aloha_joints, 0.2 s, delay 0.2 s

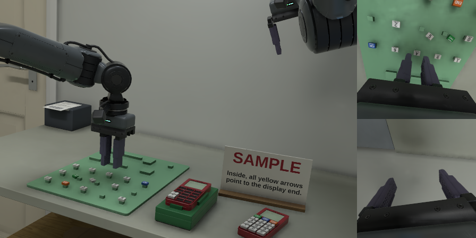R joints 30 8 -24 93 -13 -108 22, 595 -187 364, 30 -30 -91, -11 93 -34, 94. L joints -8 12 -15 89 -38 -75 54, 331 182 48, 0 0 -100, 0 100 0, 24. Torso joints 785. Base. Camera -502 -337 406, 90 38 -24, 40 -91 8
[-0.139, 0.203, -0.259, 1.553, -0.668, -1.314, 0.939, 0.26, 0.530, 0.142, -0.412, 1.617, -0.228, -1.877, 0.382, 1.00, 0.785, 0.000, 0.000, 0.000]

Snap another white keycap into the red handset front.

[-0.133, 0.213, -0.281, 1.537, -0.649, -1.296, 0.941, 0.26, 0.530, 0.142, -0.412, 1.617, -0.228, -1.877, 0.382, 1.00, 0.785, 0.000, 0.000, 0.000]
